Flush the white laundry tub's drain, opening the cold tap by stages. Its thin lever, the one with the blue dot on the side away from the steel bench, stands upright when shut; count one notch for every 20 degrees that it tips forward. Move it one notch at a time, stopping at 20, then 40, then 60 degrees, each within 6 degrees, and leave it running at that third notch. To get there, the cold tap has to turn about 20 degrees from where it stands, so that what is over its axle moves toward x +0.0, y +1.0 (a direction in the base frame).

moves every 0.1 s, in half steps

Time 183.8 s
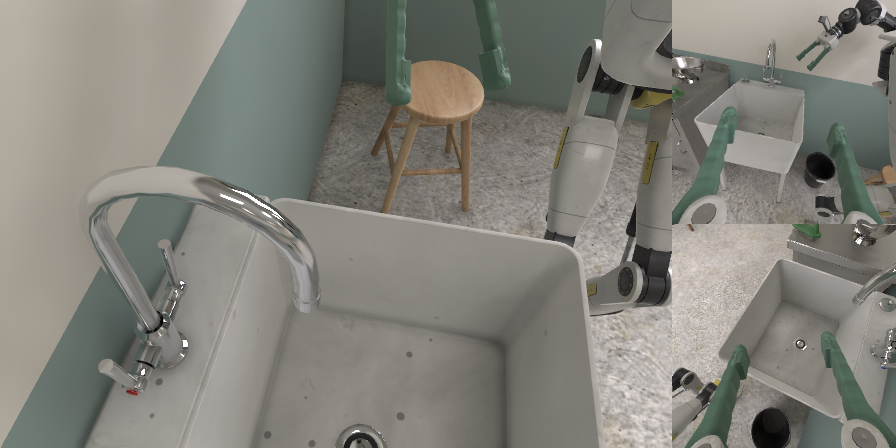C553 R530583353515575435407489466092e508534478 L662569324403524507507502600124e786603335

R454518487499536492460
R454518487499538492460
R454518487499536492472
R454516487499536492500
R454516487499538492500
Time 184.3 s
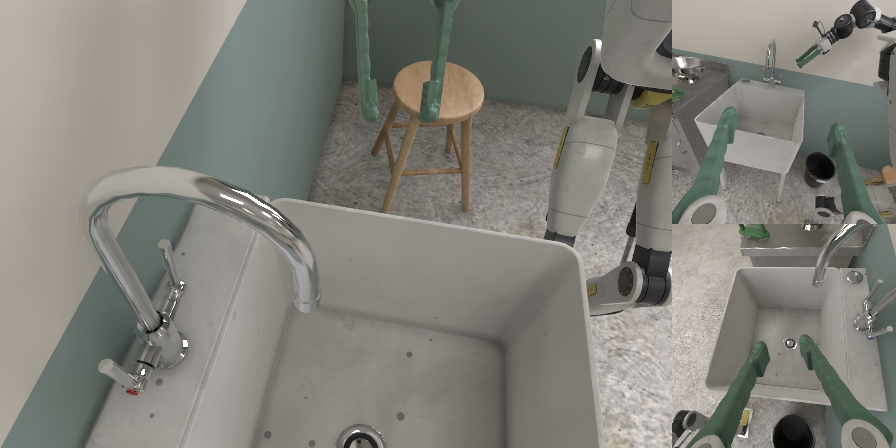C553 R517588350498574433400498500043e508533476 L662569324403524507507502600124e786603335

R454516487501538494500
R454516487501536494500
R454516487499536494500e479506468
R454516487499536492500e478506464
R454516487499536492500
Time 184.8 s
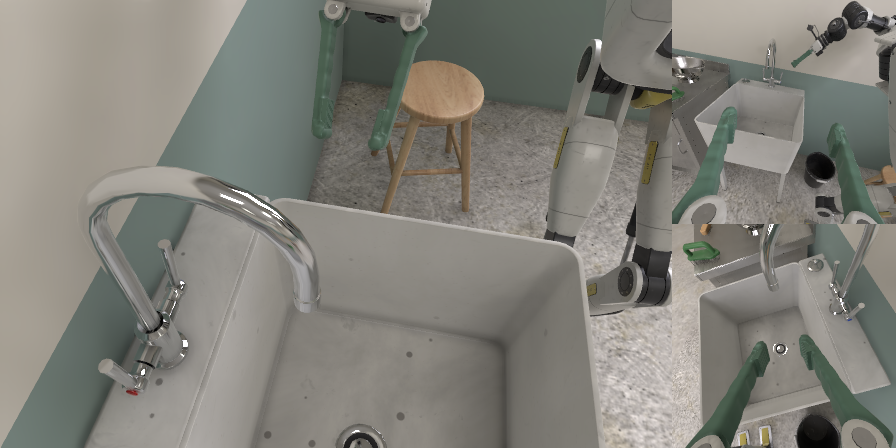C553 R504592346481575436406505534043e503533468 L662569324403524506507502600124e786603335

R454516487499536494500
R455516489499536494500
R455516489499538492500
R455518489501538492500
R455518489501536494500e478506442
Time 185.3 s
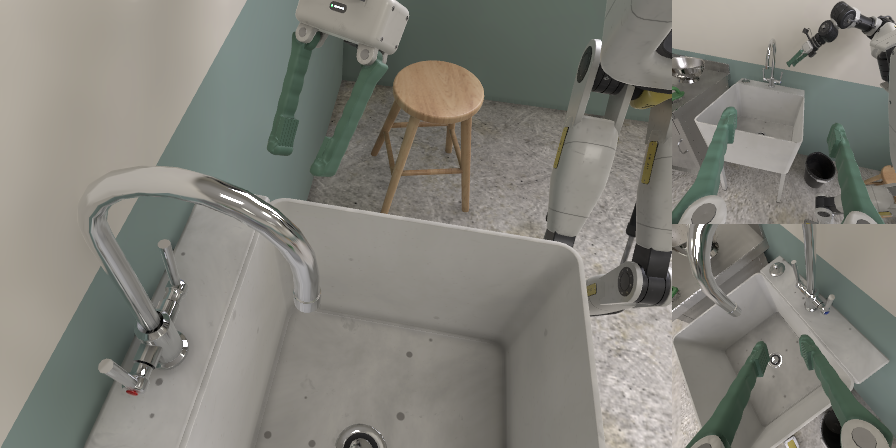C553 R492597342466577445424512564043e496536454 L662569324403524506507502600124e786603335

R457518488499536494500
R465516492499530494500
R473512493500522496500
R477510496500518498500
R479510496500516498500e491520469
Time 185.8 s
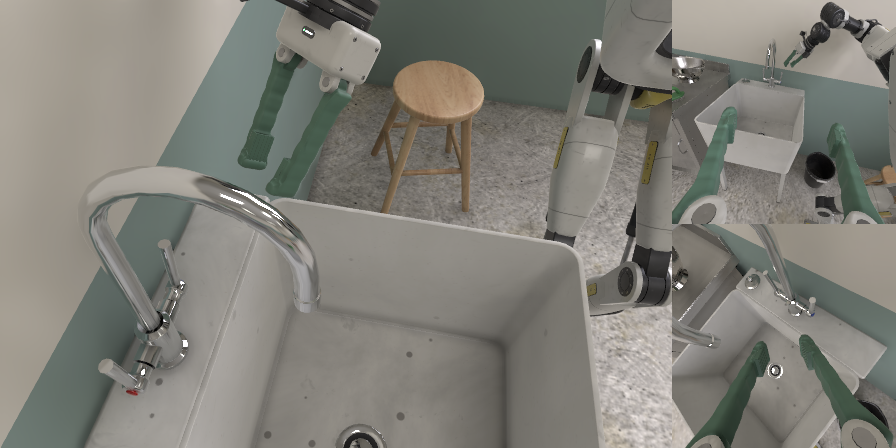C553 R484601340458578454442516580043e492541443 L661569324403524506507502600124e786603335

R481508496500516498500e495502472
R481508496500516498500e498492476
R481510496500516496500e500484480
R479512496500518496500e502474480
R479510496500518496500e504464481
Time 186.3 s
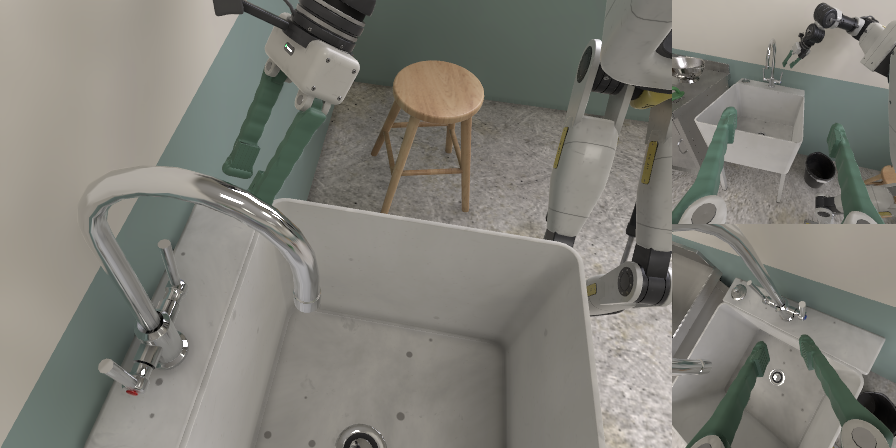C553 R478603339454580461456517588043e491538436 L661569324403524506507502600124e786603335

R477512494500520496500e509446475
R473514493499524494500e517426466
R469520491501528494500e520422458
R465522492499532494500e520436446
R461526490499534492500e514460444
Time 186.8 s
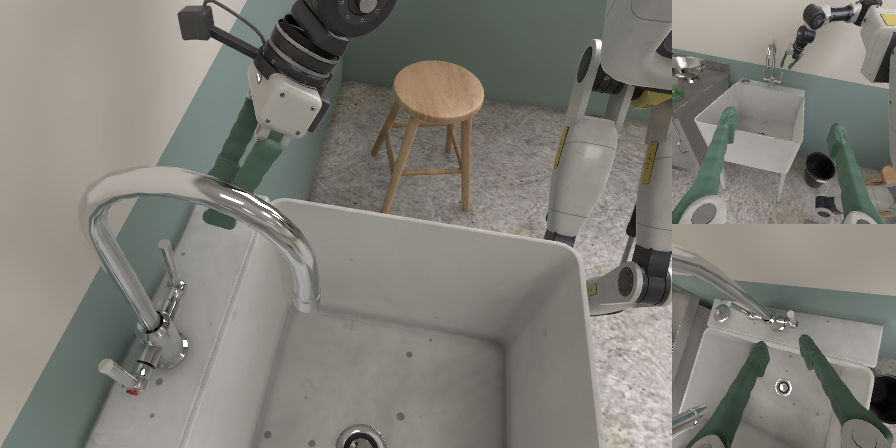C553 R470608337450583474482519596043e495520425 L662569324403524506507502600124e786603335

R461526492499534492500
R463528492499534492500
R467526493499532492500
R471524495499530494500
R479520496500522496500
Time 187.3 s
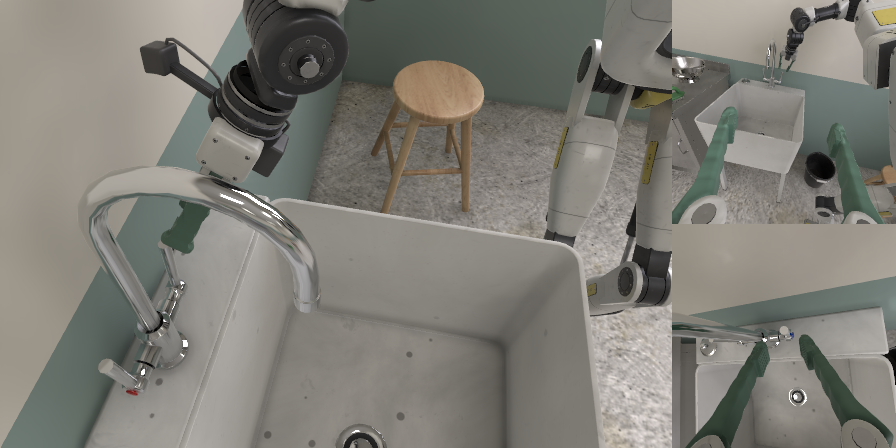C553 R461616335450586489513519597043e498517409 L662569324403525506507502600124e786603335

R486514497500514498500
R492506501498508498500
hold
hold
R492514499
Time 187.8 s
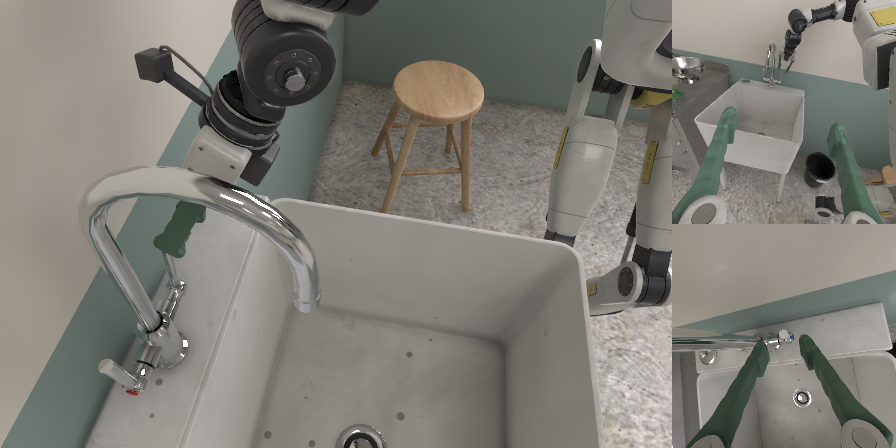C553 R459617335451587491518520596043e498517406 L662569324403524507507502600124e786603335

R484530498
R476542497
R473546495
R477538496
R486526497
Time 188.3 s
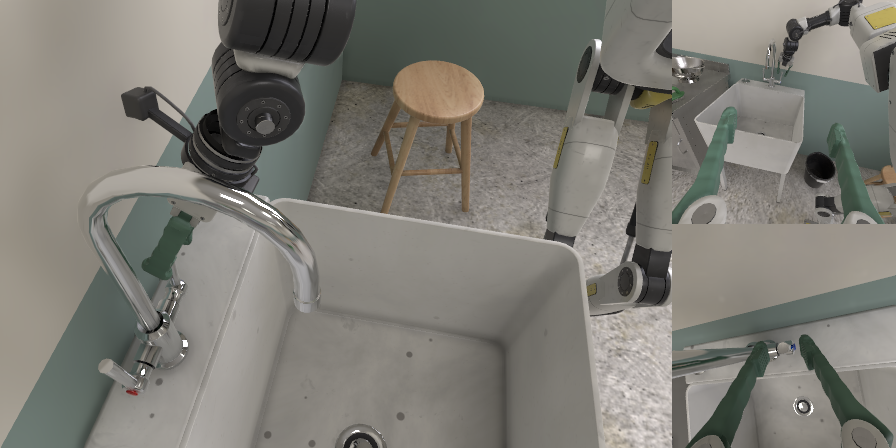C553 R453628334451587491518520596043e497522403 L661569324403524507507502600124e786603335

R494512499
hold
R500500500
R500500500500500500460
R500500500500500500460
R500500500500500500460
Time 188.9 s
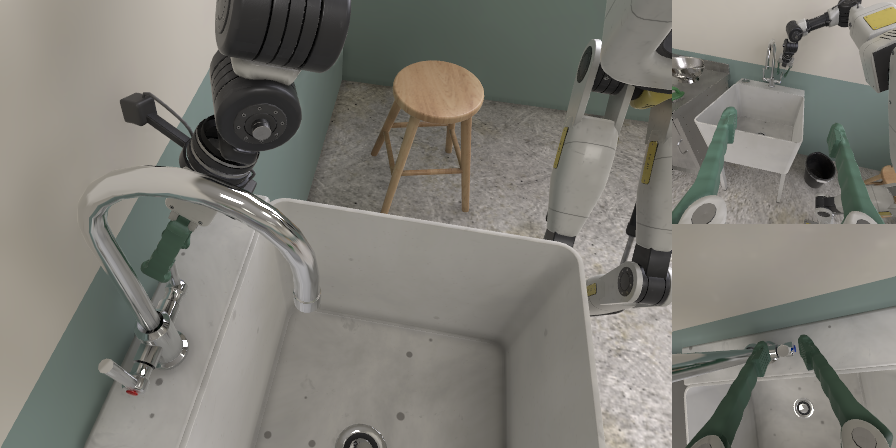C553 R453629334451587491518520596036e497523403 L662569324403524507507502600124e786603335

R500500500500500500464
hold
hold
hold
hold
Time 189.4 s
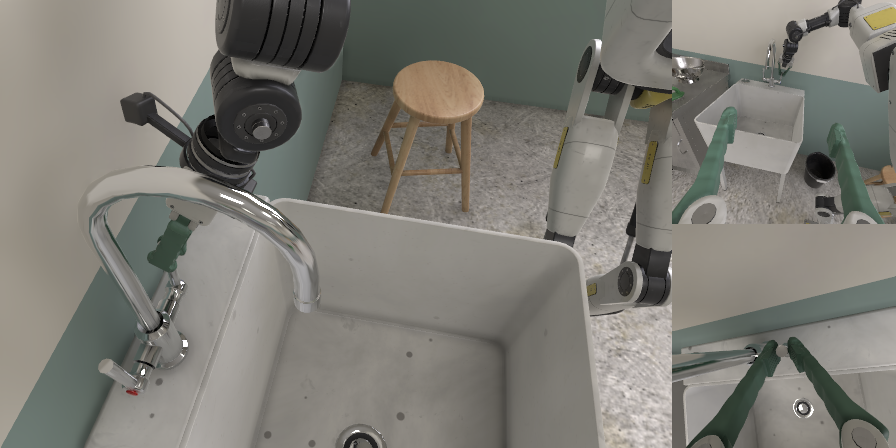C553 R453629334451587491518520596012e497523403 L662569324403524507507502600124e786603335

hold
hold
R506498495500498502500
R512498495500496504500
R519500494503494506500
R525502493503494506500
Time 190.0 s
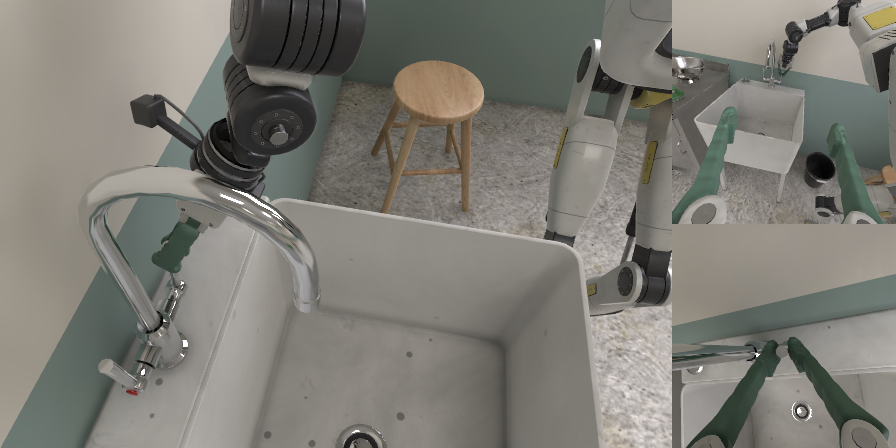C553 R454629334448585491515519597012e497522402 L661569324403525507507502600124e786603335

R527504491503494506500
R527504493503494506500
R521504494
R516504494500498500500
R512502495500498500500
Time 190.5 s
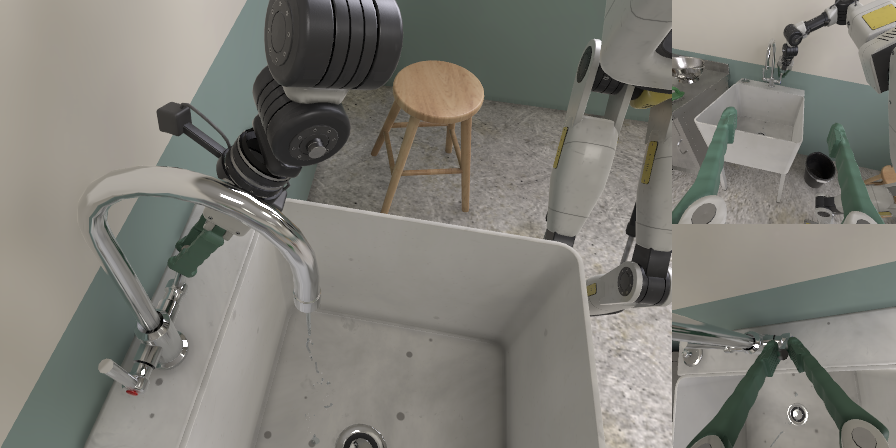C553 R458630333444582491511518598012e499521398 L661569324403524507507502600124e786603335

hold
hold
hold
hold
hold
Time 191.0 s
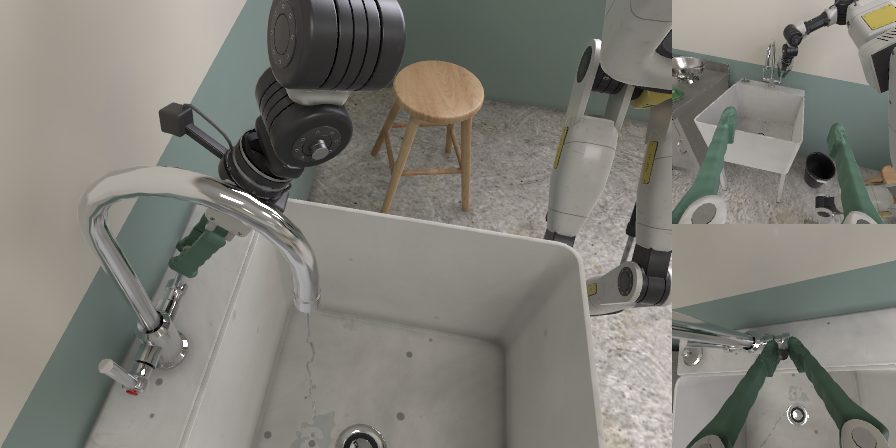C553 R458630333444582491510518598012e499521397 L661569324403524507507502600124e786603335

hold
hold
hold
hold
hold
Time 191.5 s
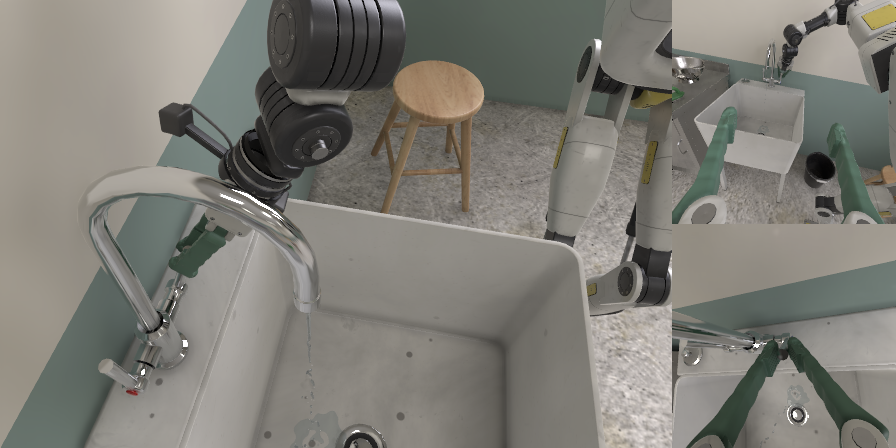C553 R458630333444582491510518598012e499521397 L661569324403524507507502600124e786603335

hold
hold
hold
hold
hold
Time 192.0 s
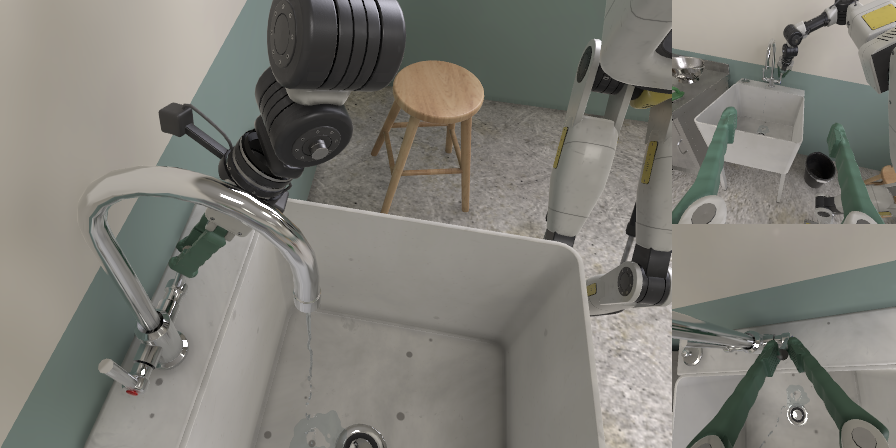C553 R458630333444582491510518598012e499521397 L661569324403524507507502600124e786603335

hold
hold
hold
R512502495500498500500
R516504494500496502500
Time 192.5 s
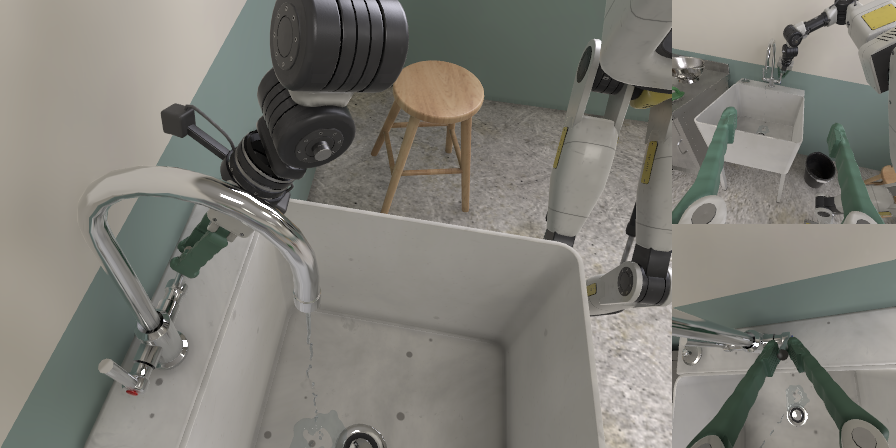C553 R459630333443582491510517598012e499521397 L661569324403525507507502600124e786603335

R519508494502496504500
R521510494502496504500
R521512492502496504500
R521512494502496504500
R517510494502496502500
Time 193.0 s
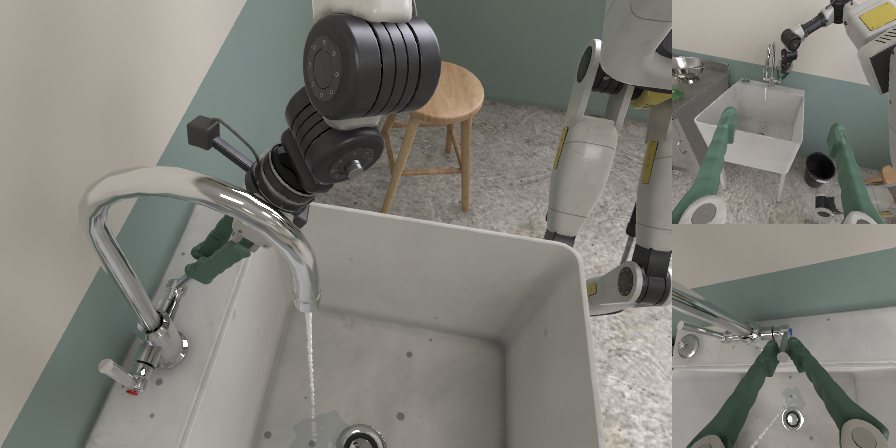C553 R463632332439579492506515599012e501521391 L661569324403524507507502600124e786603335

R514508495
R510506495500498498500
hold
hold
hold
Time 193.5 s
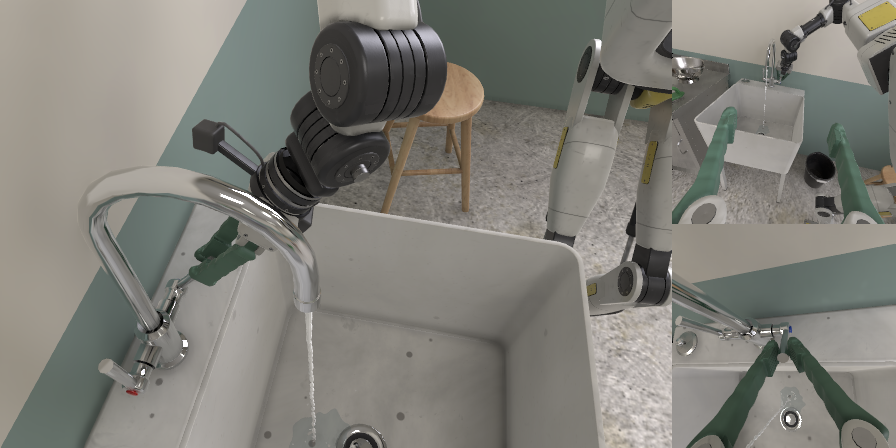C553 R463633332439579492505514599012e502521390 L661569324403524507507502600124e786603335

hold
hold
hold
hold
hold
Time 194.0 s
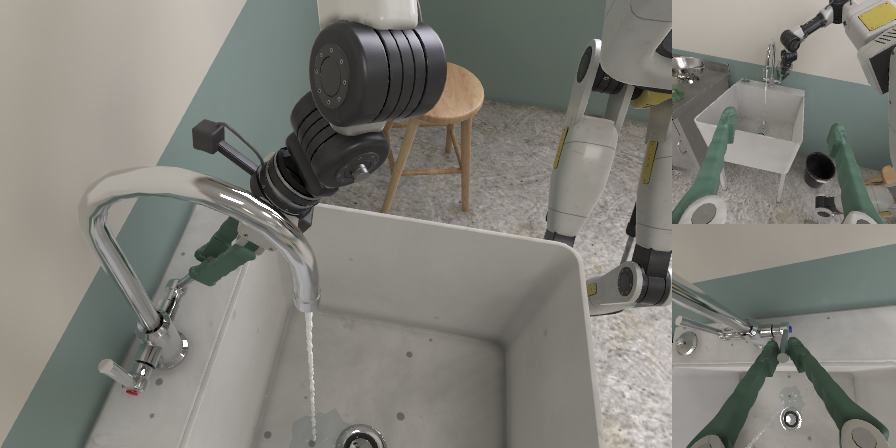C553 R463633332439579492505514599012e502521390 L661569324403524507507502600124e786603335

hold
hold
hold
hold
hold
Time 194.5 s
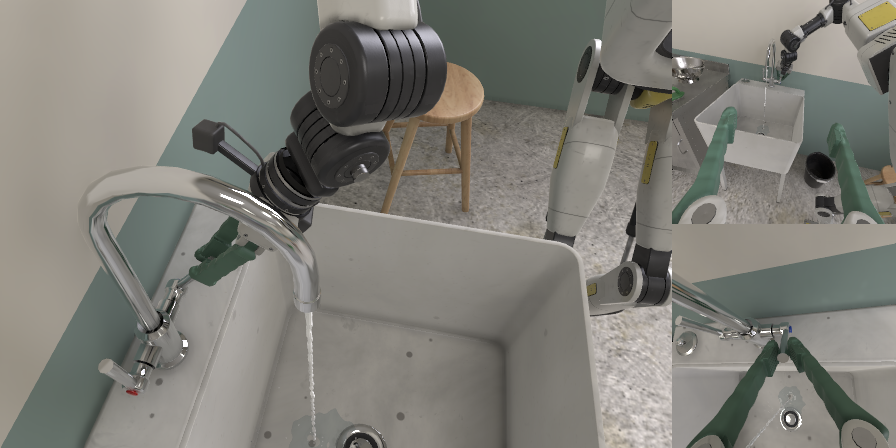C553 R463633332439579492505514599012e502521390 L661569324403524507507502600124e786603335

hold
hold
R508506495500498500500
R512508495502498502500
R516514494502496504500
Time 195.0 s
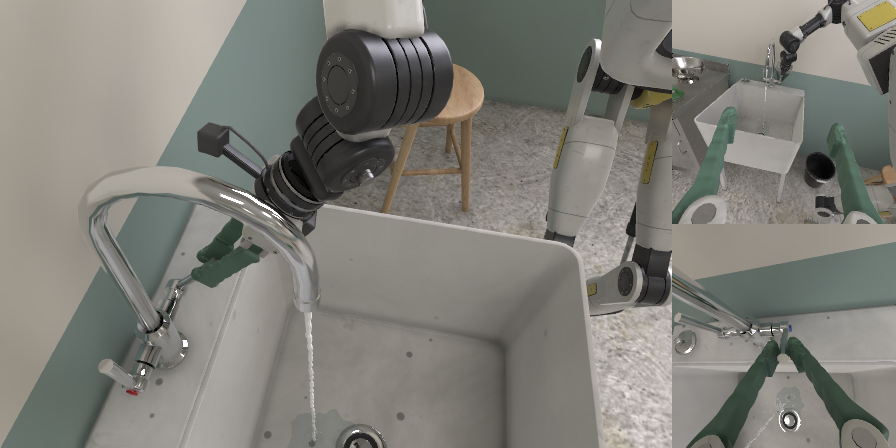C553 R464634332437578492504513599012e502521388 L661569324403524506507502600124e786603335

R517516494502496504500
R516518494504496504500
R516518494504496502500
R512514495502498502500
R508510495502498500500
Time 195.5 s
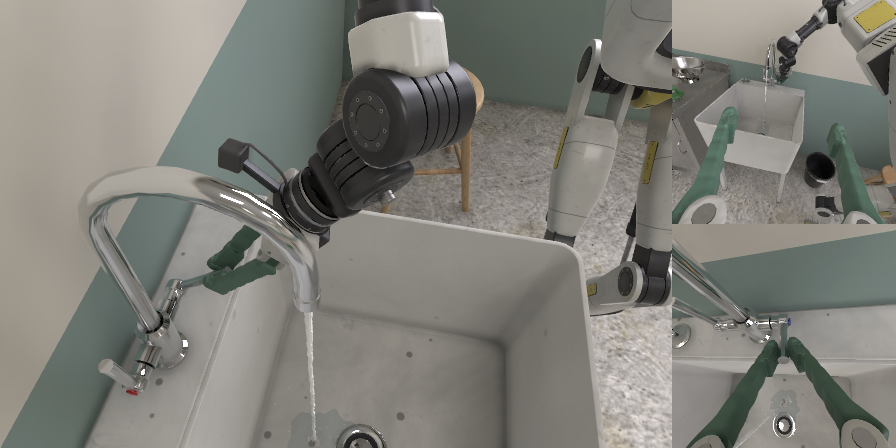C553 R467637332434575494501510600012e505522381 L662569324403524507507502600124e786603335

R508508495
hold
hold
hold
hold
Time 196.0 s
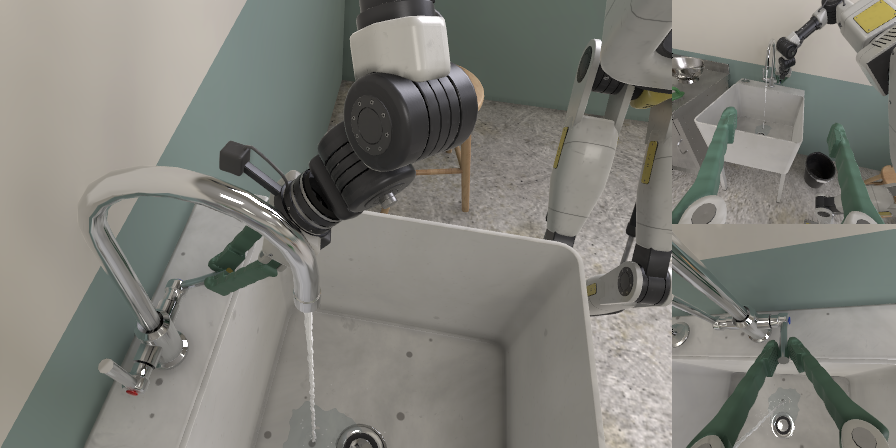C553 R467637332434575494501509600012e505522380 L662569324403524507507502600124e786603335

hold
hold
R504504496498500498532
hold
hold
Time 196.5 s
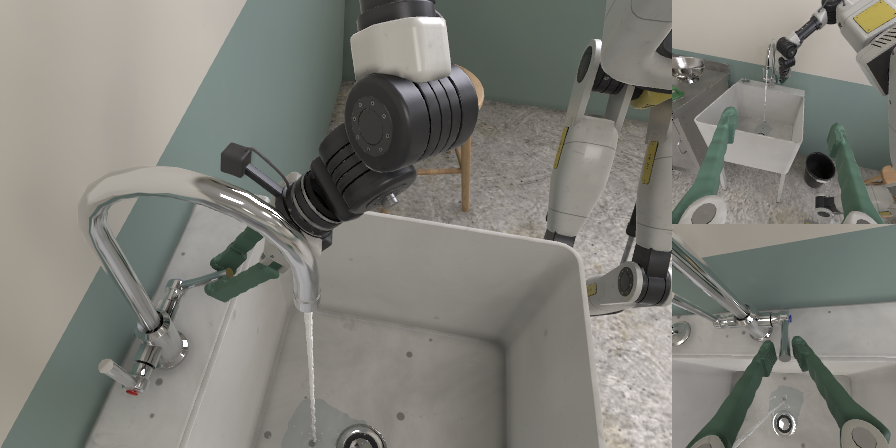C553 R467638331435575493501510600030e505522380 L662569324403524507507502600124e786603335

hold
hold
hold
R504494502
R514478503498502496500
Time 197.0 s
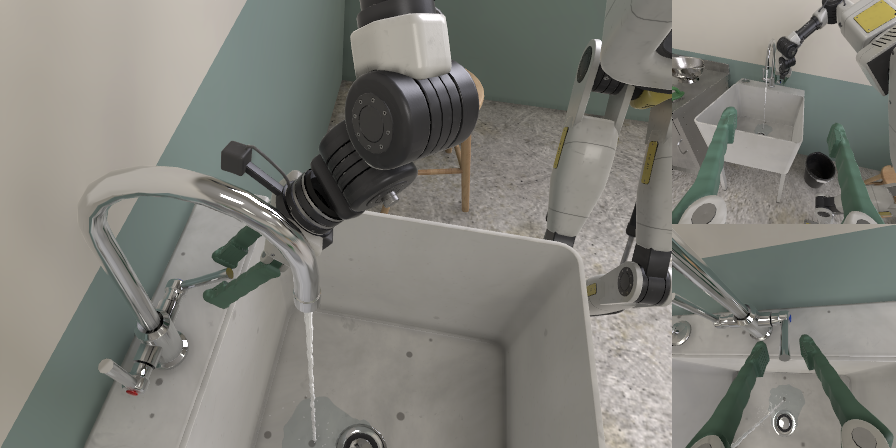C553 R468637331435576493501510599044e505522381 L661569324403524507507502600124e786603335

R525460507497504492500
R537442512495508488500
R546432517493510487500
R548428521490510485500
R547432523492510485500e512444553
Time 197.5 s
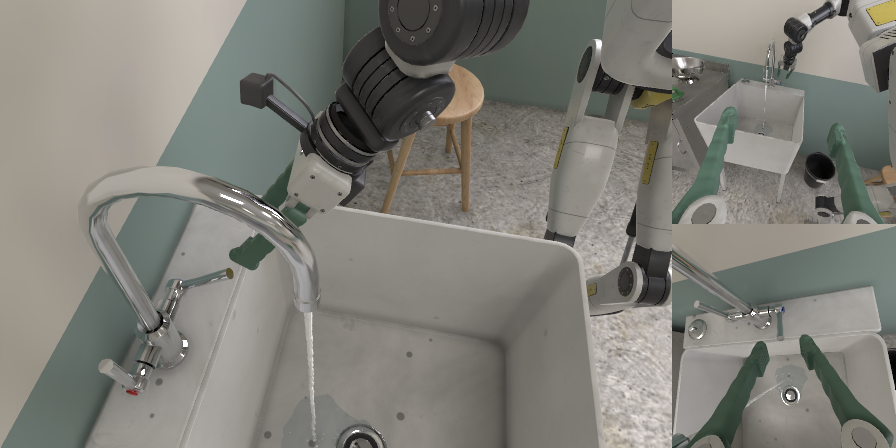C553 R479620335444582492510517598044e504513394 L662569324403524507507502600124e786603335

R543438524495510486500e517446545
R538444520495510488500e512460543
R530460517495508490500e513466533
R519474512497504494500e518466520
R509488507500502496500e513480509
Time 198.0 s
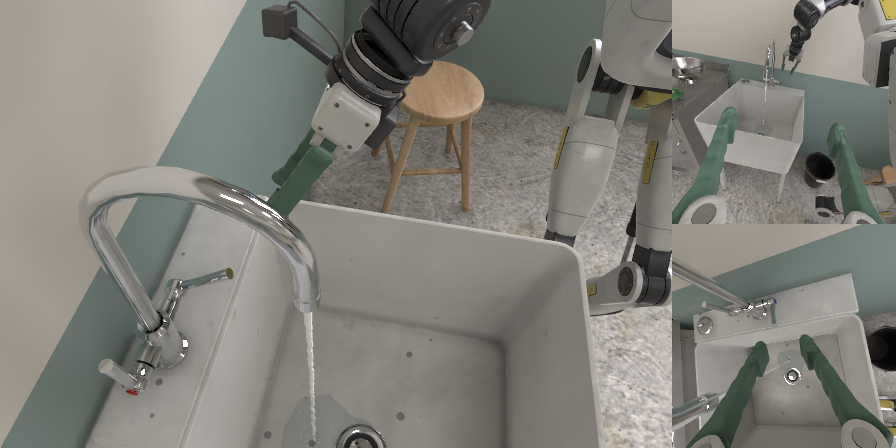C553 R487608340450586491517520596044e508501404 L662569324403524507507502600124e786603335

hold
hold
hold
R500500500
hold
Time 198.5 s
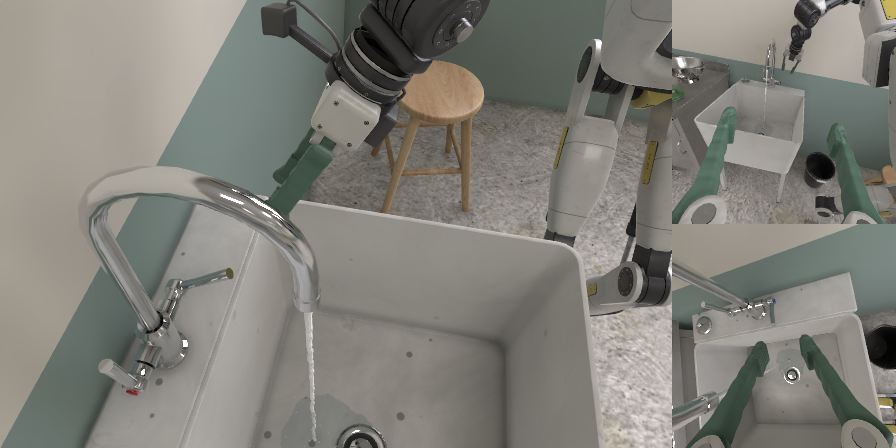C553 R487608340451587491518520596044e509500404 L661569324403524507507502600124e786603335

hold
hold
hold
hold
hold
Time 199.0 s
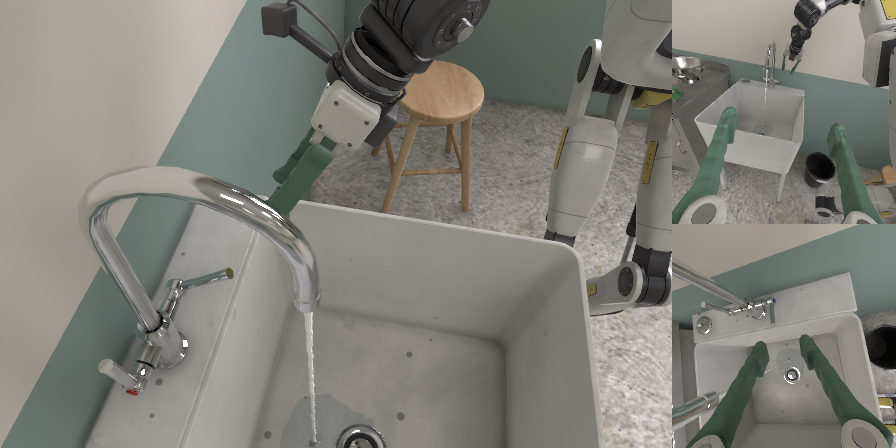C553 R488608340451587491518520596044e509500404 L662569324403524507507502600124e786603335

hold
hold
hold
hold
hold
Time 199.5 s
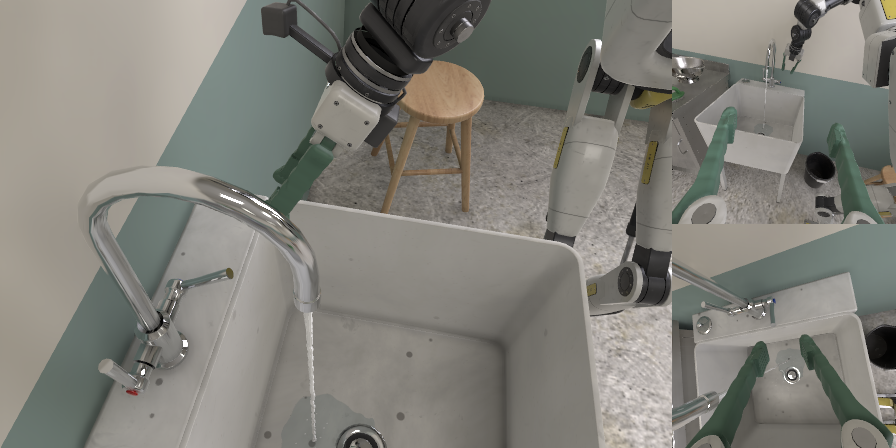C553 R488608340451587491518520596044e509500404 L662569324403524507507502600124e786603335

done
